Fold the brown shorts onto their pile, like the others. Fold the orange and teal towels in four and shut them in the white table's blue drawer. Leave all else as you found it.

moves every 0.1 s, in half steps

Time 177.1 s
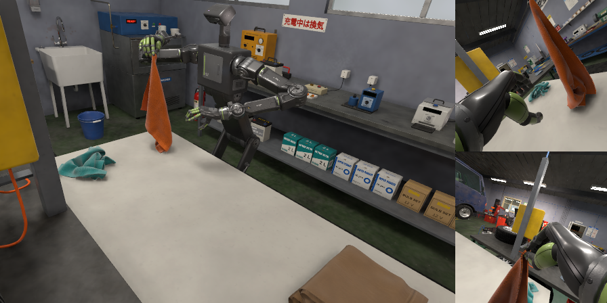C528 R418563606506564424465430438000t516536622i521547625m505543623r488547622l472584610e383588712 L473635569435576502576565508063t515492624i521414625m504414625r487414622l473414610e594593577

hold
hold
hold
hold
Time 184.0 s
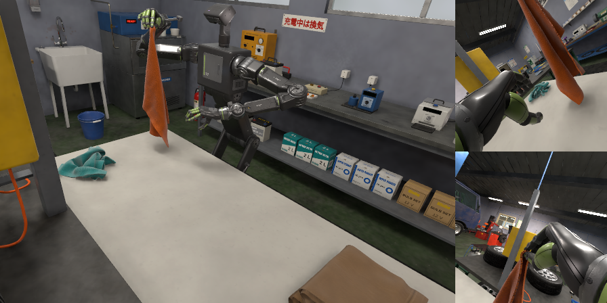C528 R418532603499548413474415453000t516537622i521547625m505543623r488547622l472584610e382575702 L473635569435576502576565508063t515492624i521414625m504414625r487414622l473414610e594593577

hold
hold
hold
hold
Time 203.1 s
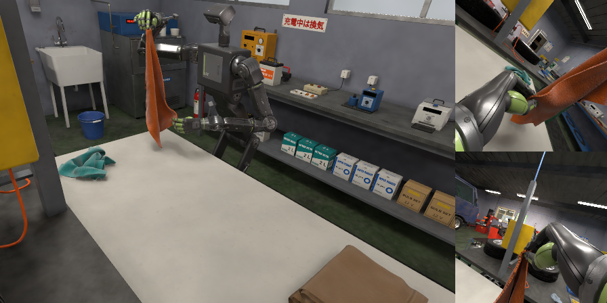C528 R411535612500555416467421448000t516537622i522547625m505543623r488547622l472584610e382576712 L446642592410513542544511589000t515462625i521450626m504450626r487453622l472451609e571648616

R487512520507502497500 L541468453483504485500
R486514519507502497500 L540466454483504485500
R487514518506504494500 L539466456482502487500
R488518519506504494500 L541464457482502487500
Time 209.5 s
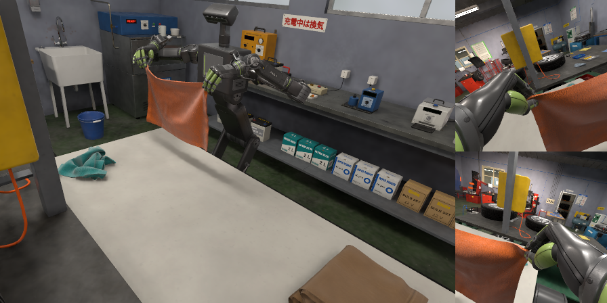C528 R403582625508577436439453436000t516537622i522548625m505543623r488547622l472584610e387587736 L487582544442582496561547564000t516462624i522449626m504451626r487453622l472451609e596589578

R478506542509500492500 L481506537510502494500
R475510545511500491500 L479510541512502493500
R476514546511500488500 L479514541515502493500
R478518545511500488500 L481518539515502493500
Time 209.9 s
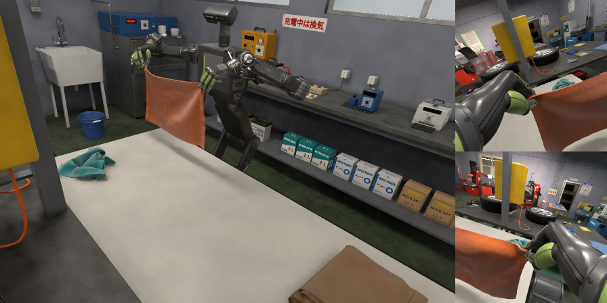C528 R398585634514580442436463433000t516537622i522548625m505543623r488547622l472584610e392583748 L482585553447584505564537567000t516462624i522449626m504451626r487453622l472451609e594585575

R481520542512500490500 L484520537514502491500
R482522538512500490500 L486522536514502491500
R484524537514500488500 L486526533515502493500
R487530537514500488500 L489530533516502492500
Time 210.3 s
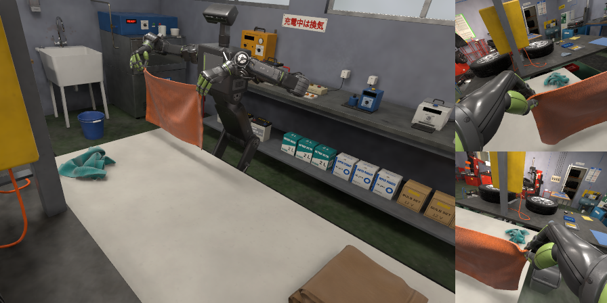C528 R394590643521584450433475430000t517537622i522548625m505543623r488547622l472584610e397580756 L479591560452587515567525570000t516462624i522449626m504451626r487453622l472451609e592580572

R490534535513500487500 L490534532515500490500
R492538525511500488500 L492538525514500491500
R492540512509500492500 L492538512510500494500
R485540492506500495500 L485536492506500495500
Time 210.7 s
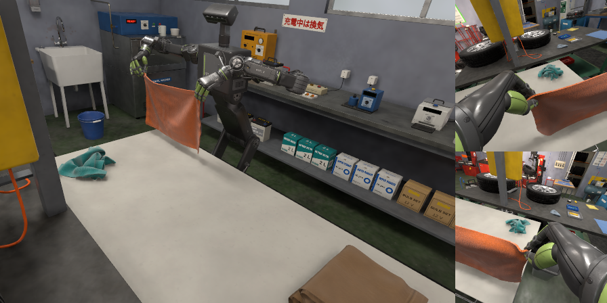C528 R392599647528586456431486429000t517537622i522548625m505543623r488547622l472584610e400578760 L477600565457588523568514572000t516462624i522449626m504451626r487453622l472451609e590577571

R475536477 L477536475
R470532468501500502500 L470532468498500501500
R470526468500500503500 L467526467
R470520468497500503500 L467520467497500503500
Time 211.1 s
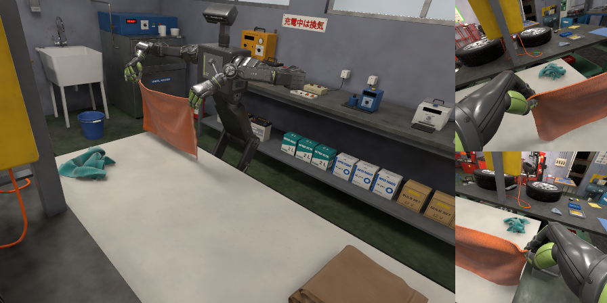C528 R385606640528586457432486428000t517537622i522548625m505543623r488547622l472584610e396584754 L470607557458588523569515571000t516462624i522449626m504451626r487453622l472451609e585572567

R469516469495502504500 L469514469496500501500
R470518470 L470516470496500501500
R473522471497500503500 L473520471494500502500
R474526472495500504500 L474524472494498502500
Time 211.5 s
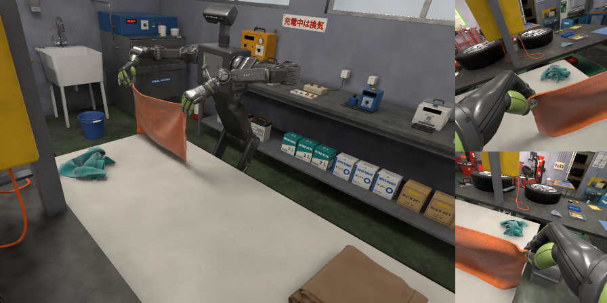C528 R378611633526585454432482429000t517537622i522548625m505543623r488547622l472584610e392589747 L463612550457588520568518571000t516462624i522449626m504451626r487453622l472451609e578566563

R475530474497500505500 L475528474494498502500
R477532475e492516478 L477532475494498502500e460476487
R478536477497500503500 L477534475494500500500e459476485
R476536478495500504500 L478534477493500501500e459488485
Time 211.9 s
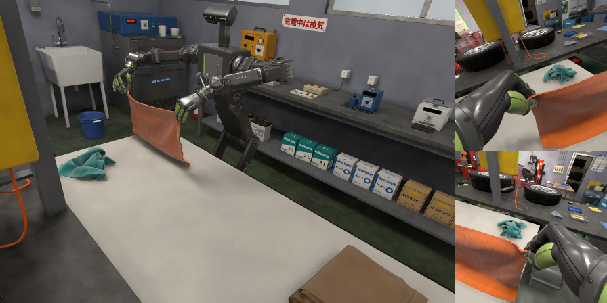C528 R372619627524585453433479429000t517537622i522548625m505543623r488547622l472584610e391593742 L457619544457589516568521570000t516462624i522449626m504451626r487453622l472451609e569561560

R479538478495502504500 L479538478494498502500e462498485
R479538478497502503500 L478536477496498501500e462500485
R478536477497500503500 L476534478496500501500e459504485
R478534477 L476534478e462510485
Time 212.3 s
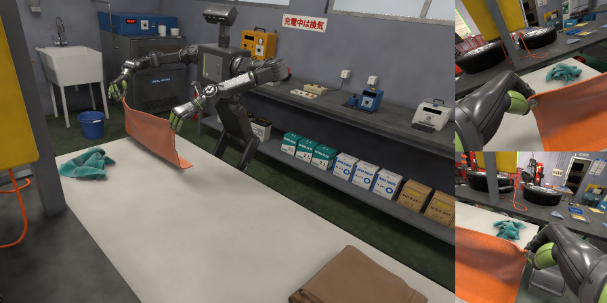C528 R367628621522584450433476430000t517537622i522548625m505543623r488547622l472584610e390598737 L452628539456589512568524570000t516462624i522449626m504451626r487453622l472451609e561561556

R478536477 L478534477e460512487
R478536477500502503500 L477534475498498501500e458510488
R478536477 L477534475e453500490
R480532480498500501500 L479530478500500503500e447492492
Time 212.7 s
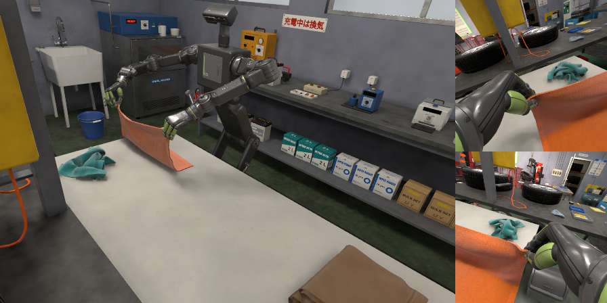C528 R361636615521584450433475430000t517537622i522548625m505543623r488547622l472584610e389603731 L447636533455589512567525570000t516462624i522449626m504451626r487453622l472451609e551563554

R482528481 L483528480e446486495
R486522486 L487524485498500501500e451488497
R491516489 L489516491e460490499
R496508495 L495506497e474494501
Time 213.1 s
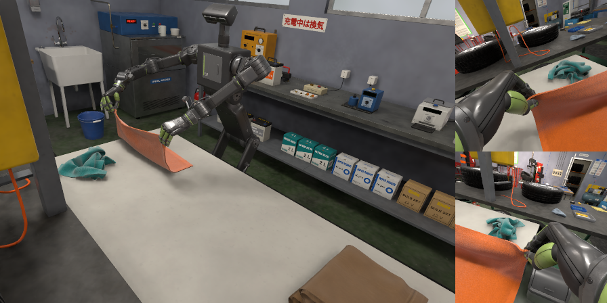C528 R358641612521584450433475430000t517537622i522548625m505543623r488547622l472584610e389605726 L443642530455589511567525569000t516462624i522449626m504451626r487453622l472451609e541560553

R500500500
hold
hold
hold
hold
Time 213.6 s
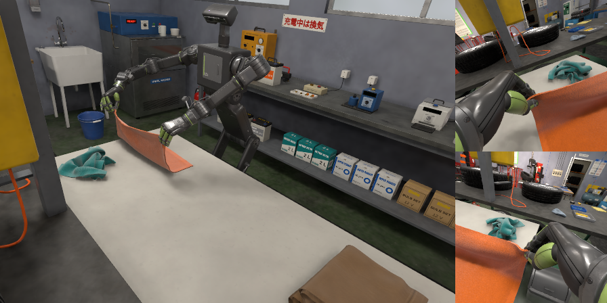C528 R358641612521584450433475430000t517537622i522548625m505543623r488547622l472584610e389606726 L443641530455588511567526570000t516462624i522449626m504451626r487453622l472451609e540559553

L502498499
R502496499
hold
hold
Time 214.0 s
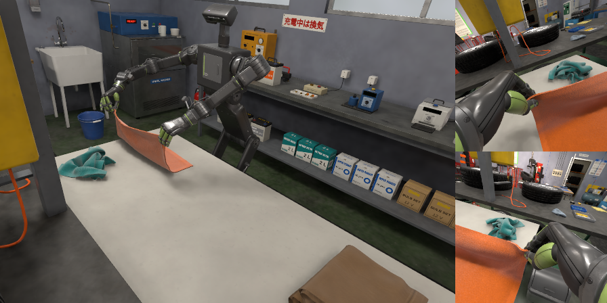C528 R358641612521584450433475430000t517537622i522548625m505543623r488547622l472584610e389606725 L443641529455588511567526570000t516462624i522449626m504451626r487453622l472451609e541560553

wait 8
L501496502
R501496502
Re499506498 Le497502503
Re497512500 Le498502504
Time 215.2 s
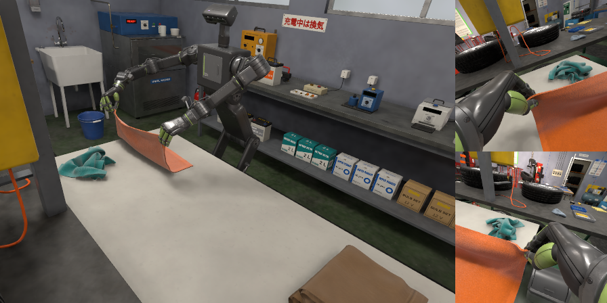C528 R358641612521584449433475430000t517537622i522548625m505543623r488547622l472584610e389606725 L443641529455588511567526570000t516462624i522449626m504451626r487453622l472451609e541559553

Re497516500 Le500504506
R501494502498500501500e497516500 Le498502507
Re496520498 L503496500e498504507
Re496522498 Le499504508
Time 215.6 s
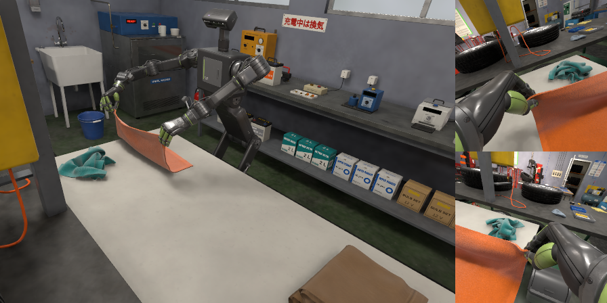C528 R358641612520584449433474430000t517537622i522548625m505543623r488547622l472584610e388610726 L443641529454588511567526570000t516462624i522449626m504451626r487453622l472451609e541560555

Re495524497 L501496502e499506511
Re495526497 Le497506513
Re495526497 Le499506514
R501494502e495526497 Le499506514
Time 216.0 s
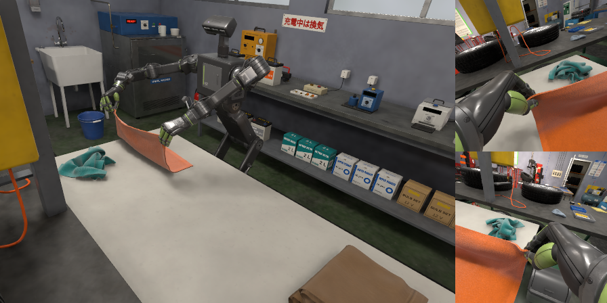C528 R358641612520584449433474430000t517537622i522548625m505543623r488547622l472584610e387615726 L443641529454588511567526570000t516462624i522449626m504451626r487453622l472451609e541562558

Re495528494 L503496500e499508514
Re495526494 Le500508516
Re495526494 Le499510517
Re495528494 Le499510517
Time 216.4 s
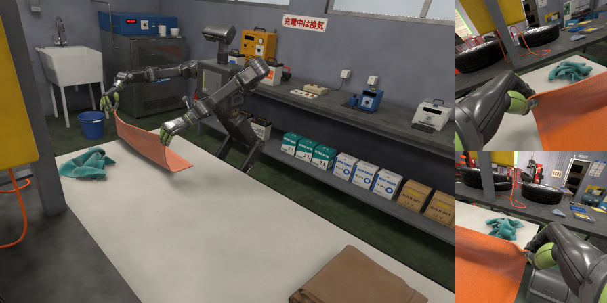C528 R358641612520584449433474430000t517537622i522548625m505543623r488547622l472584610e386621725 L443641529454588511567526570000t516462624i522449626m504451626r487453622l472451609e541563561

Re496526493 Le499510517
R500496500e495524491 L501498502e499510517
R500498500e495526491 Le499512517
Re495526491 Le499514517
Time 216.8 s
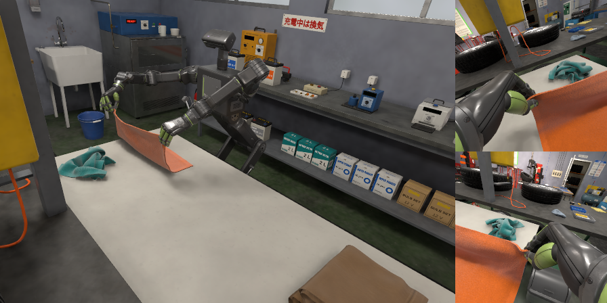C528 R358641612520584449433474430000t517537622i522548625m505543623r488547622l472584610e385627724 L443641529454588511567526570000t516462624i522449626m504451626r487453622l472451609e541566565

Re495526491 Le500514518
Re495522491 Le500514516
Re496516493 Le500510513
Re498512494 Le498506510
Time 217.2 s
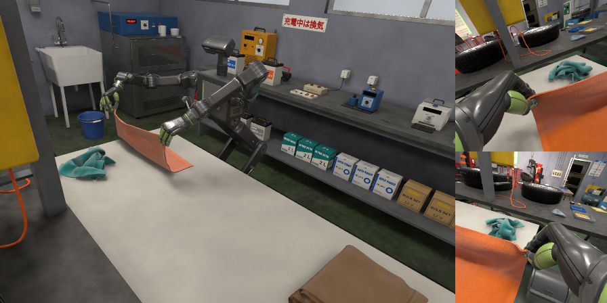C528 R358641612521584449433474430000t517537622i522548625m505543623r488547622l472584610e384631723 L443641529455588511567526570000t516462624i522449626m504451626r487453622l472451609e542569568

R502500499 L503500500
Re499506496 Le498504504
L501500502
hold
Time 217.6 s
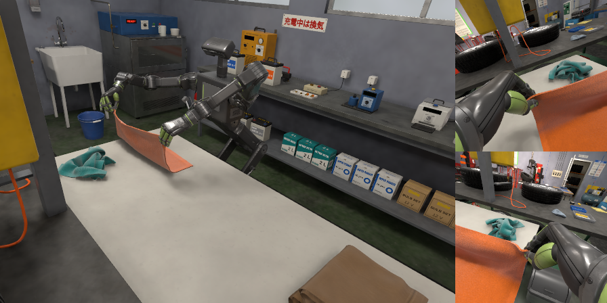C528 R358641612521584449433474430000t517537622i522548625m505543623r488547622l472584610e384633722 L443641529454588511567526570000t516462624i522449626m504451626r487453622l472451609e542569570

hold
hold
hold
R498506494 L496506493
R493512485 L493512485
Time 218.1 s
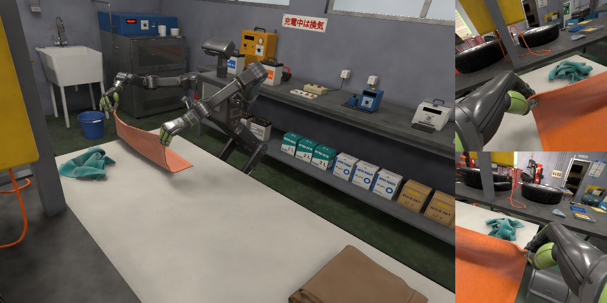C528 R358641611520584449433474430000t517537622i522548625m505543623r488547622l472584610e384633722 L443642528454588511567526570000t516462624i522449626m504451626r487453622l472451609e541570569

R490520479 L490518482
R492522481 L492522481498500501500
R502524493498500504500 L501524492494500502500
R511526507494502508500 L512524505491498505500
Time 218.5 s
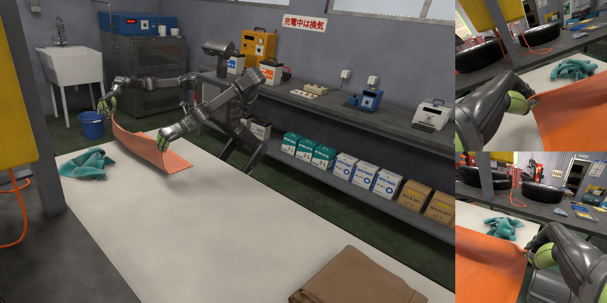C528 R356645607520584449433474430000t517537622i522548625m505543623r488547622l472584610e384635719 L441646525454588511567526569000t516462624i522449626m504451626r487453622l472451609e540575565

R521526519489502509500 L522524520488498507500
R529524528489500509500 L530524527489500509500
R533524533491500511500 L533524530489500509500
R534524531491500511500 L534526531488498507500
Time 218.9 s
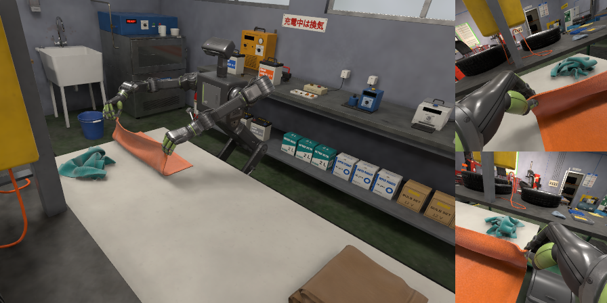C528 R361652612513581443435463433000t517537622i522548625m505543623r488547622l472584610e387639729 L447653530449586502565537567000t516462624i522449626m504451626r487453622l472451609e551584561

R532524528489500509500 L530526530488500507500
R529524528489500509500 L529524528489500509500
R527524529491498508500 L529524528491500508500
R527522529491498508500 L529524528491500508500e536544496
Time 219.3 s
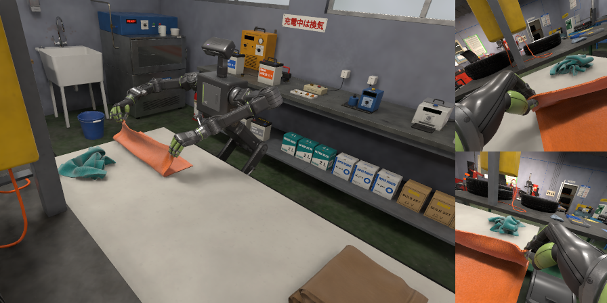C528 R367658618508577437438454436000t517538622i522548625m505543624r488547622l472584610e391641739 L453658536444583494562546564000t516462624i522449626m504451626r487453622l472451609e561594559

R527522527491500508500 L526524528492500509500e534546497
R527524527491500508500 L526524528492500509500e534546500
R526526528491500508500 L527526527491500508500
R526526528492500509500 L527524527491500508500
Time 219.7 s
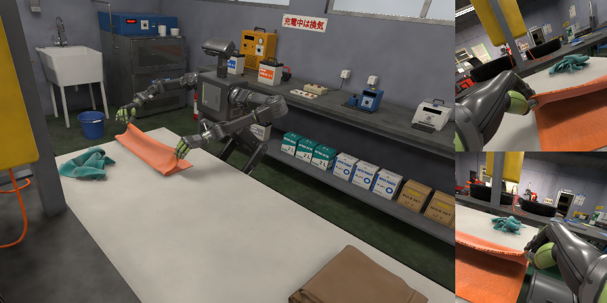C528 R373663624503573431442446440000t517538622i522548625m505543624r488547622l472584610e396645747 L458664541439578489558554561000t516462624i522449626m504451626r487453622l472451609e569604559

R526526528492500509500 L525526526491500508500e518536503
R525528526491500508500t504535480 L523528525489500509500e510520499
R523530525491500508500 L522530523489500509500e500514497
R523530525492500509500 L522530523491498508500e493512495
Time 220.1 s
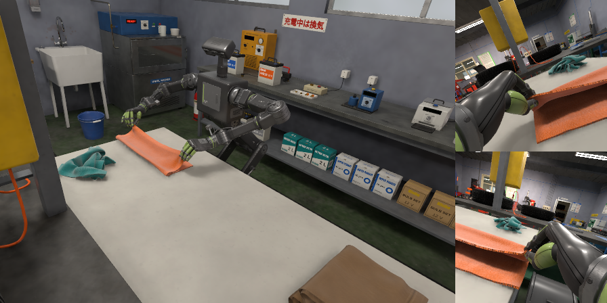C528 R378669629499568427446438443000t517538622i522548625m505543624r488547622l472584610e404653753 L464670546434573482554563556000t516462624i522450626m504451626r487453622l472451609e571610559

R522530523492500509500 L519530523492500506500e486508493
R518528521491500508500 L518526519492500506500e479504491
R514524517494500505500 L514522514492500506500e477506491
R510518512495502504500 L509516511e481504493
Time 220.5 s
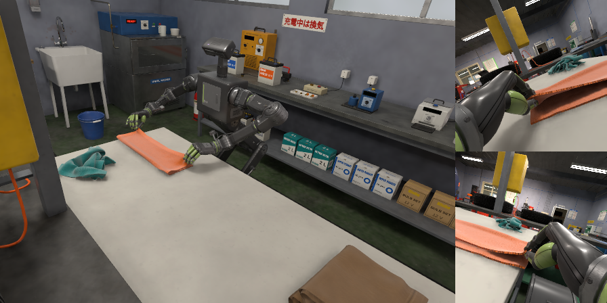C528 R382675633495563423449432447000t517538622i522548625m505543624r488547622l472584610e414662757 L467676551431568478551569552000t516462624i522450626m504451626r487453622l472451609e568611558

R505508506 L504508505498500501500
hold
hold
hold
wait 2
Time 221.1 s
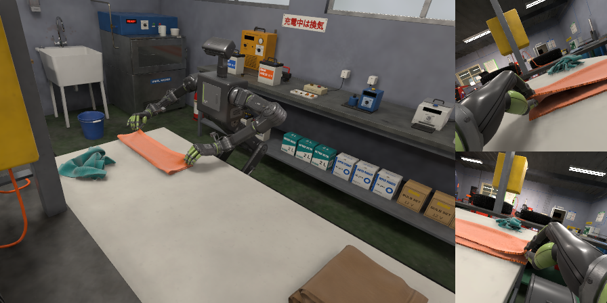C528 R383676634494562422450431448000t517538622i522548625m505543624r488547622l472584610e416664757 L468677551430568477550569552000t516462624i522450626m504451626r487453622l472451609e567611557

R505502506 L506502508498500501500e499498498
R509506511 L513504513e497498500
R510506512500498500500 L513502513
R509502511t504534481l500499500 L509502511t505457474
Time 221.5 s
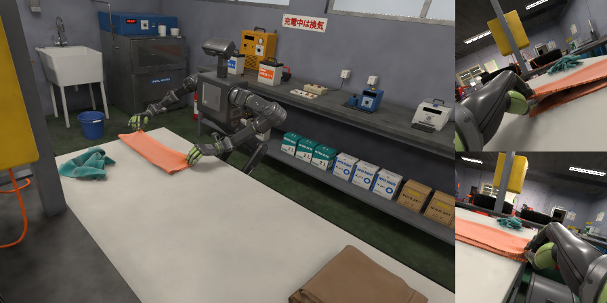C528 R384678636494562422450431448000t517538622i522548625m505543624r488547622l472584610e418665759 L470678553430567477550570551000t516462624i522450626m504451626r487453622l472451609e567611557

Rt502527488i497483491m500497497r500502500l500494501 L505500506t503466482i497519490m501508494r500497500l500497500
Rt500511497i499499499m500507500r500508500l500485501 Lt500486494i499503497m500498498r500492500l500494500
Rt499498501i499509500m500513501r500507499l499482500 Lt499501500i499491501m500492500r500490500l499490500
Rt498495502i499508500m500514502r500508500l500486499 Lt499504500i499494499m500492500r500492500l500492500
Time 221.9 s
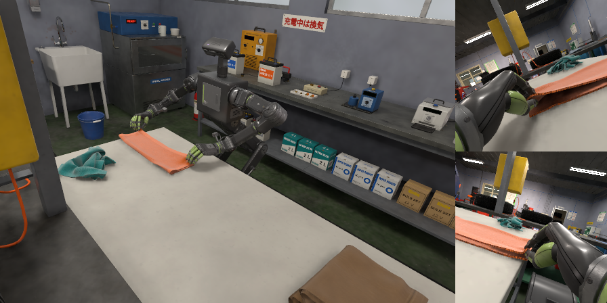C528 R385678636495562422450431448000t515540622i522554626m504550624r488553622l472569611e419664760 L470678554430567477550570551000t516460624i522444626m504447625r487446622l472445609e567612557

Ri499506499m500511502r500505500l501492498 Lt499505501i499496499m500493501l500494500
R500500500t500496502m500508501 Li500499499
Rt500499500m500502500 Lm500499500
Rt501498500i500502500m500501500r500504500l500503500 Lt500503500i500498500m500498500r500496500l500497500
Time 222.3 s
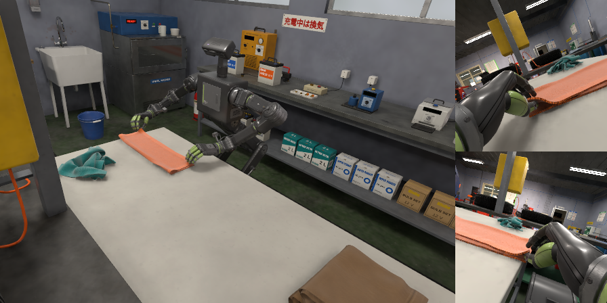C528 R385678636495562422450431448011t515534625i521560625m504562625r488558622l473561609e419665760 L470678554430567477550570551010t515465625i521441625m504441625r487442622l472439609e567612557

hold
Rt500498500
hold
Rt500497500i500503500m500502500r500503500l500503500 Lt500503500i500497501m500497500r500497500l500497500
R498498501t500497500 L501500502
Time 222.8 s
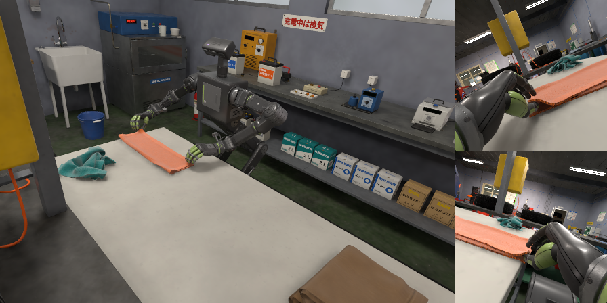C528 R385678636495562422450431448015t515532624i521562625m504562626r488563622l472565609e419665760 L470678554430567477550570551015t515468625i521438625m504438625r487437622l472436609e567612557

R500498503 Li500498500
hold
Rt500496500i500503500m500504500r500503500l500503500 L501498502t500503500i500496500m500497500r500497500l500497500
R498498504 L506496500
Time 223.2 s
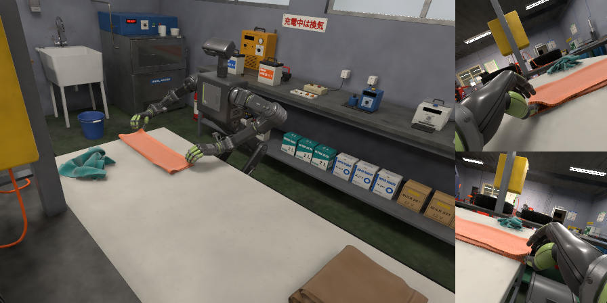C528 R385678636495562422450431448020t515529624i521565625m504565626r488565622l472567609e419664760 L471678554430567477550570551021t515471624i521436625m504435625r487434622l472433609e568612557

R499498508t500494500i500505500m500505500r500505500l500505500 L508494501t500505500i500495500m500495500r500496500l500495500
R499498511 L511494501t500504500r500496500
R497496515t500495500i500504500m500504500r500504500l500504500 L516492500t500505500i500496500m500496500r500496500l500495500
R497494521r500503500 L523492499500498500500
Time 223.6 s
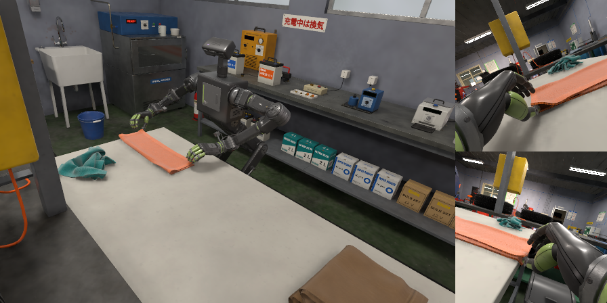C528 R384677639495562422450431448031t515524624i521570625m504570626r488570622l472573609e420663762 L473677554430567477550570551031t515476624i521430625m504430625r487429622l472427609e573612560

R496492527t500496500i500504500m500504500r500504500l500504500 L528490500t500504500i500496500m500496500r500496500l500496500e556512529
R495490528 L531488500e553504532
R493490529 L531488500t500501500i500499500m500499500r500499500l500499500e537490526
R490490529t500498500i500502500m500502500r500502500l500502500 L530488498t500503500i500498500m500497500r500498500l500498500e506462510
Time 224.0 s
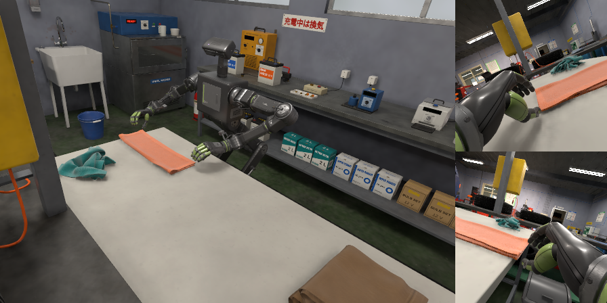C528 R384676645495562422450431448039t515520624i521574625m504574626r488574622l472576609e422659767 L480675554430567476549570552038t515480624i521427626m504427625r487426622l472424609e583613566

R489488527t500498500r500502500l500502500 L530484498t500502500m500499500r500499500
R488488523504498502500t500496500i500503500m500503500r500503500l500503500 L529482497502502496500t500503500i500497500m500497500r500497500l500497500
R487488519507494502500t500498500i500502500 L526482494505504493500
R486484514508490501500t500496500i500504500m500504499r500504500l500504500 L522478492505504493500t501503500i500497500m500497500r500497500l500497500
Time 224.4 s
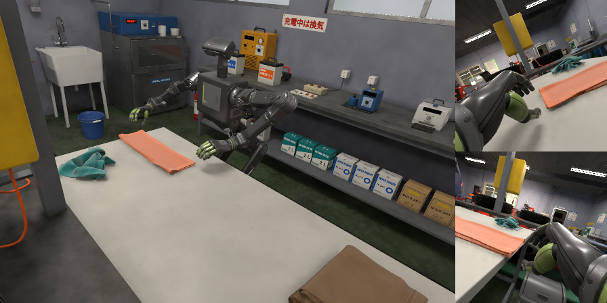C528 R381673650496564424452432445045t515517624i521577625m504577626r487577622l472579609e421651770 L486671554431569479552568552044t514483624i521424626m504424626r487423622l472421609e578597566

R487482513508490501500t500498500i500502500m500502499r500502500l500502500 L520476493506504492500t501502500i500499500l500499500
R489482512507490502500t500496500i500504500m500504500r500504500l500504500 L520476493506504492500t500503500i500497500m500497500r500497500l500497500e505448527
R489484512507492502500 L518476493505504493500e541480539
R491484508507494502500t501496500i500504500m500504500r500504500l500503500 L515478493505504496500t500503500i500497500m500497500r500497500l500497500e567506546
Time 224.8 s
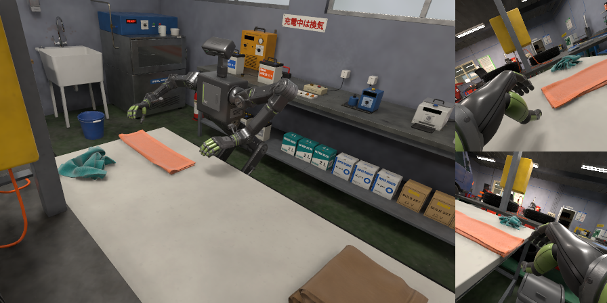C528 R379670653501569427457434438053t514513624i521581625m504581625r487581622l472584609e416639772 L490666553434573484557563553050t515486624i521421626m504420626r487420622l472418609e580586572

R492484506506494500500i500502500m500502500 L515480493505504496500e574524551
R494482505506492500500 L513478494505502496500e572530552
R495484504506492500500t500499500i500501500m500501500r500501500l501501500 L510478494505502496500t500501500i500499500e560532546
R494486502506494500500t500499500 L506478495503502497500e548532538
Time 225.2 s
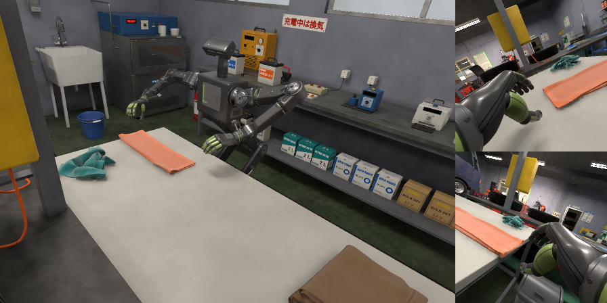C528 R378666655504572430461437433057t515511624i521583625m504583625r487584622l472586609e413630771 L493662552436576489560559554054t515487624i521419626m503419626r487418622l472416609e595592583

R494490502 L505484496502502496500e534526529
R497496500503498500500
hold
hold
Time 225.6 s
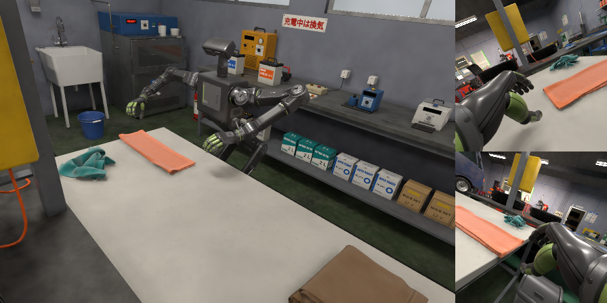C528 R378665655506573432463438431058t515510624i521584625m504584625r487584622l473586609e412627771 L494660552437577490562557554054t515488624i521419626m503419626r487418622l472416609e599596587

hold
hold
L499498498
R499500498 L497498497
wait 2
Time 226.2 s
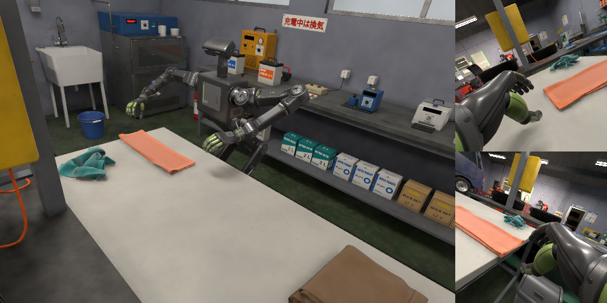C528 R377665655505573432462438431058t515510624i521584625m504584625r487584622l473586609e412627771 L494660551437577490562558554054t515488624i521419626m503419626r487418622l472416609e599596586

L499500498
hold
Re503510500
hold
Re506518500
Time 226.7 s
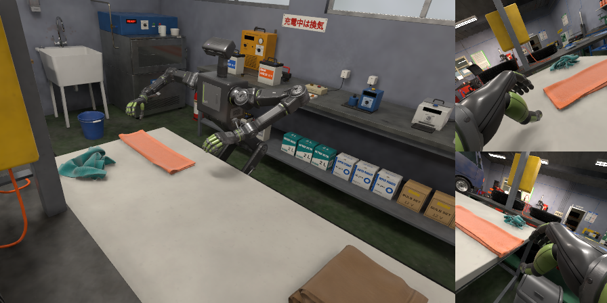C528 R378665655505573432462438431058t515510624i521584625m504584625r487584622l473586609e412628771 L494660551437577490562558554054t515488624i521419626m503419626r487418622l472416609e599596586

hold
Re507520502
R499502498e507524502
Re507528499
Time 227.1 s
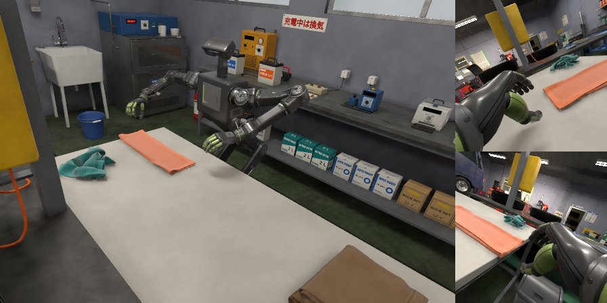C528 R377665655505573432463438431058t515510624i521584625m504584625r487584622l473586609e414633772 L494660551437577490562558554054t515488624i521419626m503418626r487418622l472416609e599596587

Re510526502
Re511530501
Re513534500
Re513538497
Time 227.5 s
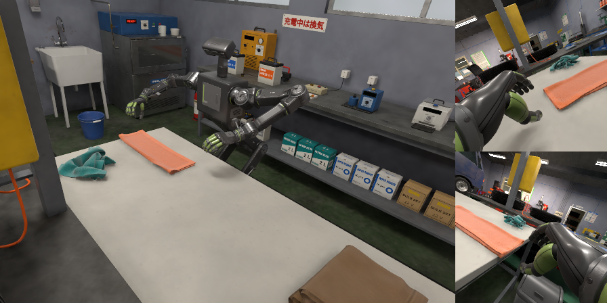C528 R377665655505573432463438431058t515510624i521584625m504584625r487584622l473586609e416640771 L494660551437577490562558554054t515488624i521419626m503418626r487418622l472416609e599596586

R497498497e510538494
R494494492503494500500
R488490486505486503500
R485486482508480506500
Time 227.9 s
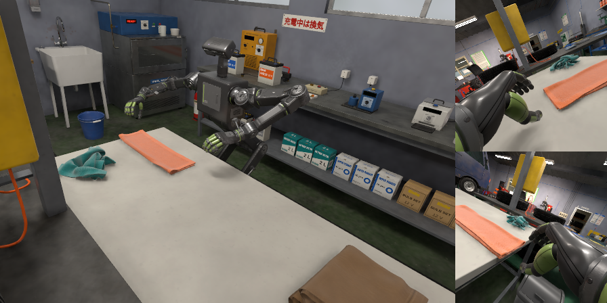C528 R376664653508575435469440427058t515510624i521584625m504584625r487584622l473586609e415644769 L494660551437577490562558554054t515488624i521419626m503418626r487418622l472416609e599596586

R482486479511478507500e459488469
R481486477511478507500e458490465
R479486478511476507500e459498461
R480488480511474507500e460514450
